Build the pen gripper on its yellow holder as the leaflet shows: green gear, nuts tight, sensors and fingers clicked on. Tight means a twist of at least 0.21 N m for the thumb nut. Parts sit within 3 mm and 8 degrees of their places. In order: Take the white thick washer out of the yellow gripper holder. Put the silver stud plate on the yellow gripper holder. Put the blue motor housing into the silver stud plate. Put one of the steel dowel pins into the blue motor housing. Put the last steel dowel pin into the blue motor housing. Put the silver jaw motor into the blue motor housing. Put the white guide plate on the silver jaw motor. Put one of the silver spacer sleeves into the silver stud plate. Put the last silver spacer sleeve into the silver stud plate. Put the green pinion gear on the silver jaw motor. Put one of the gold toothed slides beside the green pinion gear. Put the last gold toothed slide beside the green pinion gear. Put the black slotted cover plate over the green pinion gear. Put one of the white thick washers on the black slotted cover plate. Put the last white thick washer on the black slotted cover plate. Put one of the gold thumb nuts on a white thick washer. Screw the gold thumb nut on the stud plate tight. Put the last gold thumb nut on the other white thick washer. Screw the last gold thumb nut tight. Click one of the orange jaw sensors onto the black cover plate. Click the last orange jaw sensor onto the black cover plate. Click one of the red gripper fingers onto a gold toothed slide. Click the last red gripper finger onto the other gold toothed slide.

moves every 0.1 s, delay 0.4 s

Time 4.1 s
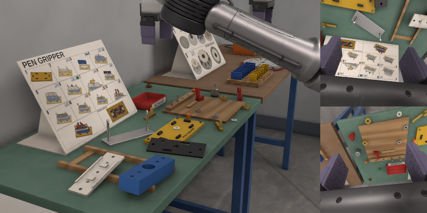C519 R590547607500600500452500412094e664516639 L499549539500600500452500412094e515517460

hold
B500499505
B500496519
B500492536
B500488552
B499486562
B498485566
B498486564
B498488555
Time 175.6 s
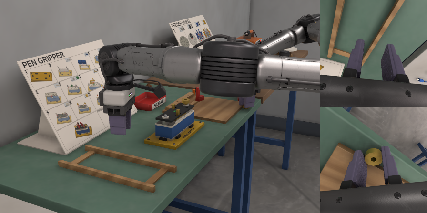C519 R584625621500600500535500406027e653558659 L475597490500600500477500403031e531543431

R469486470500478500500
R463487464500474500500
R460487461500471500500
R460486461499470500500e437478486
R460486461499471500500
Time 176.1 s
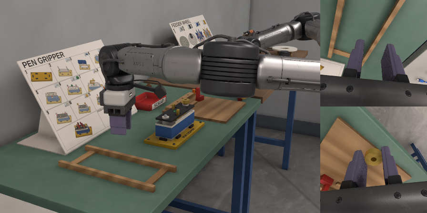C519 R577613614500600500551500414027e641553660 L475597490500600500477500403031e531543431

R460486461500471500500
R460487460500470500500
R460487460500470500500
R460487461499471501500e453486468
R460486461499471501500e456488466
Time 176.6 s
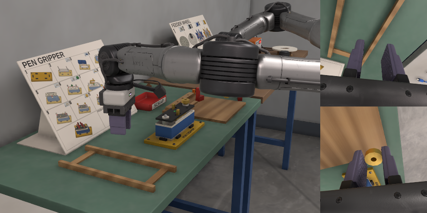C519 R559607597501600500584500446027e614545655 L475597490500600500477500403031e531543431

R460486461500471501500e459491465
R461487461500471500500
R460487461500471500500
R460486461500470501500
R460486461500470501500
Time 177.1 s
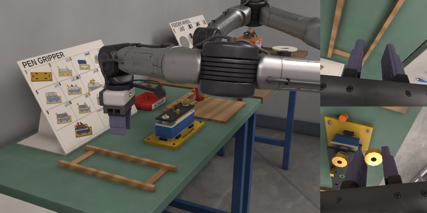C519 R537600576500600500600500498027e587538639 L475597490500600500477500403031e531544431

R462489462500471501500e472498457
R467500467500476500500e476502460
R474513475500481501500
R485522486499489501500
R494522495500495501500
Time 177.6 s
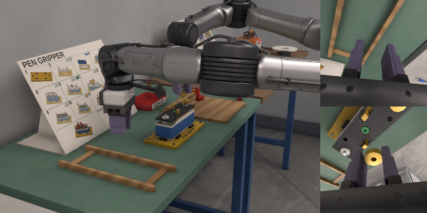C519 R516593556501600500587499549027e567537618 L475597490500600500477500403031e531543431

R499515501500499500500
hold
hold
hold
R500505500
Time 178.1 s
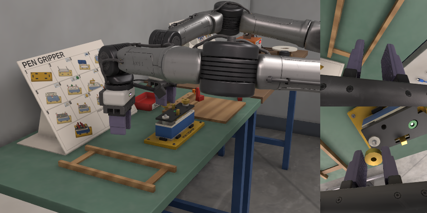C519 R505598544500600500569500572027e559542605 L475597490500600500477500403031e531543431

R500509500
R501510500
R500507500
R500505501
R500504500
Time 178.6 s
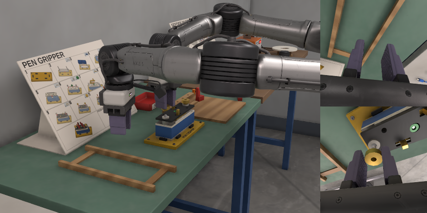C519 R505601544500600500569500572027e559544605 L475597490500600500477500403031e531543431

R500503500
hold
hold
R500502500500508500500
R500503500500519500500e500497499
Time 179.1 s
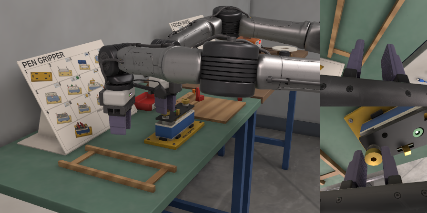C519 R505604545500600500569500572027e558545605 L475597490500600500477500403031e531543431

R500503500500535500500
R500503500500548500500
R500503500500554500500e500497499
R500503500501555500500
R500503500501556500500e500495498
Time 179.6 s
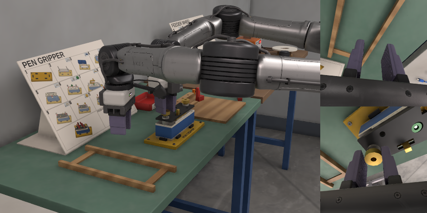C519 R505604545500600500581500559027e558544605 L475597490500600500477500403031e531543431

R500502500500556500500
R500502500500556500500e500492497
R500502500500556500500
R500502500500556500500
R500502500500556500500e500495498
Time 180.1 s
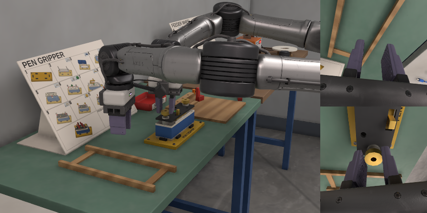C519 R505604545500600500594500467027e558542604 L475597490500600500477500403031e531543431

R500502500500556500500
R500502500500556500500e500492496
R500502500500556500500
R500502500500556500500e500492496
R500502500500556500500
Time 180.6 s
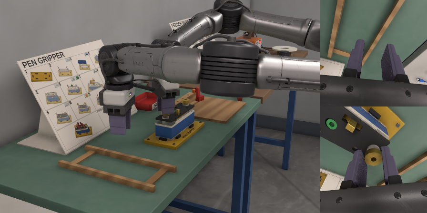C519 R505604545500600500523500403027e559539603 L475597490500600500477500403031e531543431

R500502500500556500500e500492495
R500502500500556500500
R500502500500556500500e500491494
R500502500500556500500
R500502500500554500500e500491494
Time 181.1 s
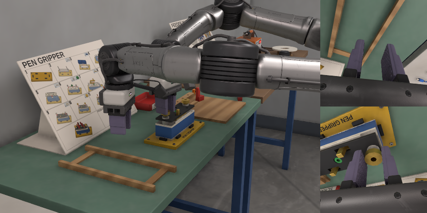C519 R505604545500600500431500428027e559535602 L475597490500600500477500403031e531543431

R500502500500545500500
R500502500500534500510
R500502500500519500506
hold
hold
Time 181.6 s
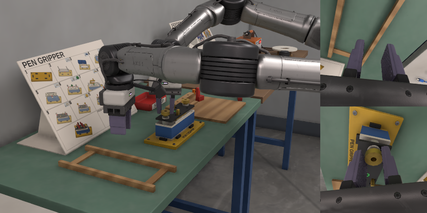C519 R505604545500600500402500517027e559530599 L475597490500600500477500403031e531543431

hold
hold
R500500500500499500500
R500502500500492500500
R500505500500482500500e499503500
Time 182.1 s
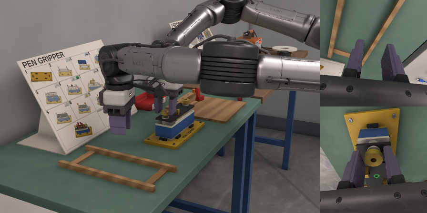C519 R505605545500600500408500540033e559529598 L475597490500600500477500403031e531543431

R500504500500466500500e499506502
R500502500500453500500e500508505
R500501500500447500500
R500500500500446500500
R500500500500446500500e500507504
R500500501500446500500
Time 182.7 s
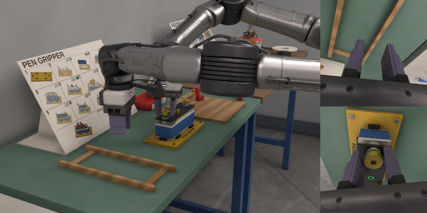C519 R505606544500600500401500514033e559530598 L475597490500600500477500403031e531543431

R500500500500446500500
R500501500500446500500e500508504
R500501500500446500500
R500500500500445500500
R500500500500445500500e500507503
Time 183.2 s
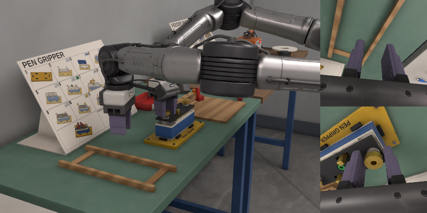C519 R505606545500600500432500426033e559535601 L475597490500600500477500403031e531543431

R500500500500446500500
R500500500500446500500e500505502
R500500500500446500500
R500500500500446500500e500503501
R500500500500446500500
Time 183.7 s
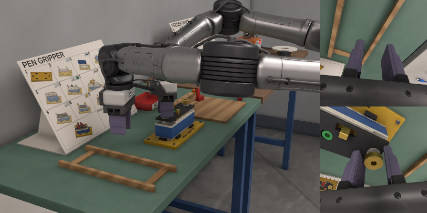C519 R505606545500600500524500403033e558540603 L475597490500600500477500403031e531543431

R500500500500445500500
R500500500500445500500e500506502
R500500500500446500500
R500500500500446500500e500503501
R500501500500446500500
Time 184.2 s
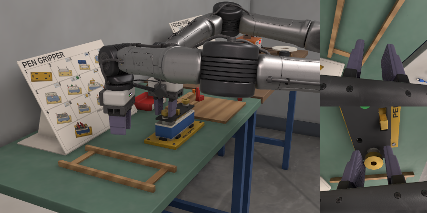C519 R505606545500600500594500466033e558542604 L475597490500600500477500403031e531543431

R500500500500446500500
R500500500500446500500e500505501
R500500500499445500500
R500500500500445500500e500500500
R500500500500447500500
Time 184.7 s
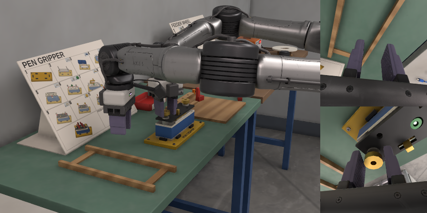C519 R505606545500600500574500567033e558546605 L475597490500600500477500403031e531543431

R500499500500455500500
R500501500500466500485
R500500500500480500500
R500500500500492500500
hold
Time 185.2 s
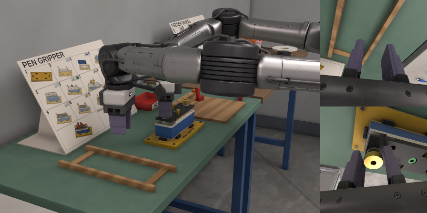C519 R505606544500600500496500600033e558547605 L475597490500600500477500403031e531543431

hold
hold
hold
hold
R500501500500508500500
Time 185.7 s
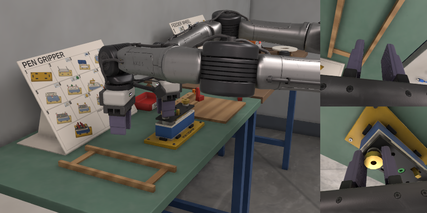C519 R505606545500600500463500593027e558548605 L475597490500600500477500403031e531543431

R500501500500518500500e500496499
R500501500500534500500
R500501500500547500500
R500501500500553500500e500496499
R500501500500555500500
R500501500500555500500
R500501500500555500500e500496499
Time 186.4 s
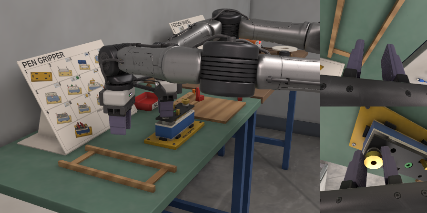C519 R505606545500600500507500600027e558547605 L475597490500600500477500403031e531543431

R500501500500554500500
R500501500500554500500
R500501500500555500500e500496499
R500501500500555500500
R500501500500554500500e500493498
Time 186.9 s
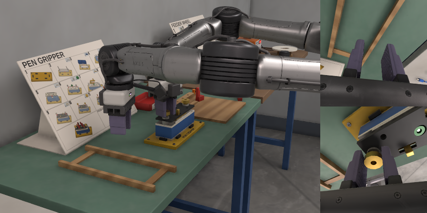C519 R505606544500600500582500557027e558545605 L475597490500600500477500403031e531543431

R500501500500554500500
R500501500500555500500
R500501500500555500500e500495498
R500501500500555499500
R500501500500554499500e500491496
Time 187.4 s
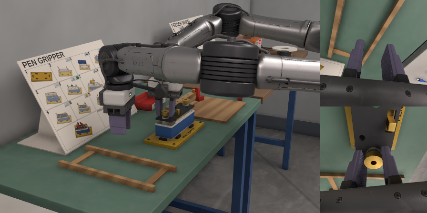C519 R505606544500600500589500455027e558542604 L475597490500600500477500403031e531543431

R500501500500554500500
R500501500500555500500
R500501500500555500500e500494497
R500501500500555500500
R500501500500555500500
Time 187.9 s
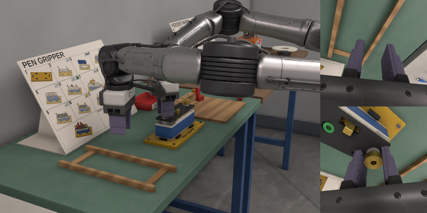C519 R505606545500600500512500401027e558539603 L475597490500600500477500403031e531543431

R500500500500554500500e500492496
R500500500500554500500
R500500500500555500500e500490494
R500500500500555500500
R500500500500553500500e500490494
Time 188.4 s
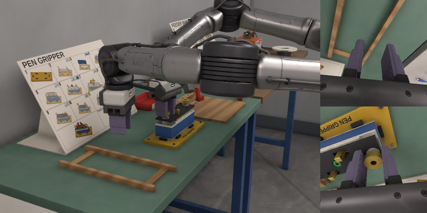C519 R505606545500600500430500429027e558536602 L475597490500600500477500403031e531543431

R500500500500544500500
R500500500500533500510
R500500500500518500506
hold
R500500500500501500500
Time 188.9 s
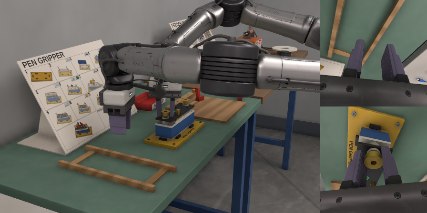C519 R505606545500600500401500517027e559531599 L475597490500600500477500403031e531543431

R500500500500499500500
R500500500500492500500
R500500500500482500500
R500500500500466500500e500505503
R500500500500453500500
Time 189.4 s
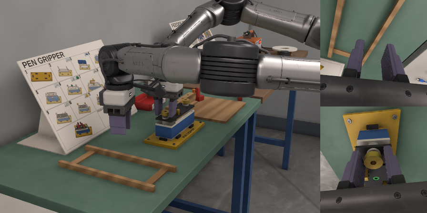C519 R505607545500600500408500539033e559530598 L475597490500600500477500403031e531543431

R500500500500447500500e499509504
R500500500500446500500
R500500500500446500500e499508503
R500500500500446500500
R500500500500445500500e499507502
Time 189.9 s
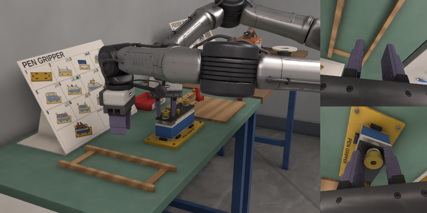C519 R505606545500600500403500475033e559533600 L475597490500600500477500403031e531543431

R500501500500445500500
R500500500500446500500
R500500500500446500500e499507502
R500500500500446500500
R500500500500446500500e500505502
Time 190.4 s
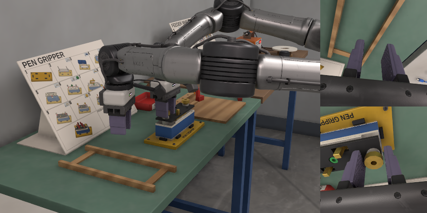C519 R505606545500600500458500409033e558537602 L475597490500600500477500403031e531543431

R500501500500446500500
R500500500500445500500e500506502
R500500500500445500500
R500500500500446500500e500504501
R500500500500446500500
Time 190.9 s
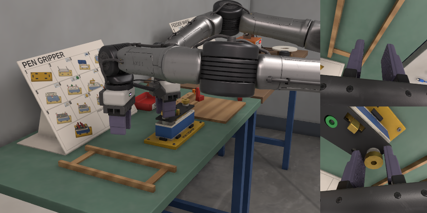C519 R505606545500600500552500414033e558541603 L475597490500600500477500403031e531543431

R500500500500446500500
R500500500500446500500e500503501
R500500500500446500500
R500500500500446500500
R500501500500445500500e500505501
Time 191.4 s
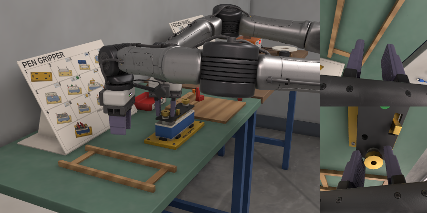C519 R505606545500600500600500496033e558544604 L475597490500600500477500403031e531544431

R500500500500445501500
R500500500500447501500e501501502
R500500500500455500500
R500500500500466500484
R500500500500480500500
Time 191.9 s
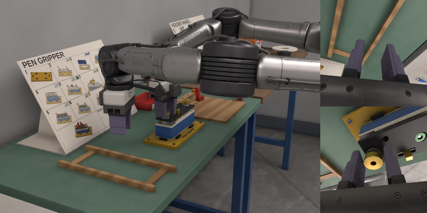C519 R505607545500600500550500586033e558547605 L475597490500600500477500403031e531544431

R500500500500492500500
hold
hold
hold
hold
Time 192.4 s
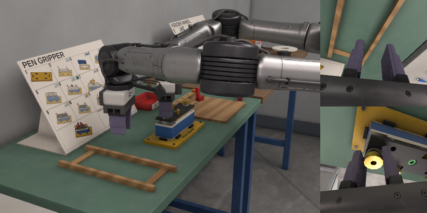C519 R505607545500600500501500600026e558548605 L475597490500600500477500403031e531543431

R500500500500508500500
R500501500500519500500
R500501500500534500500e500496499
R500501500500546500500
R500501500500553500500e500496499
R500501500500555500500
R500501500500555500500e501495500
